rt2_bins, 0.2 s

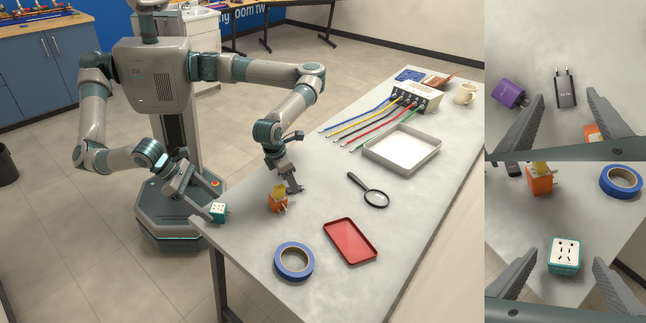R 646 272 54, 11 66 -74, 99 -17 0, 87. L 534 539 44, -12 37 -92, 95 31 0, 67. Camera 1269 362 746, -77 1 -63, 1 100 0

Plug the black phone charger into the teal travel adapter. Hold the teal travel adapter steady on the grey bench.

0 128 128 128 128 128 128 82 128 128 128 128 128 128 122
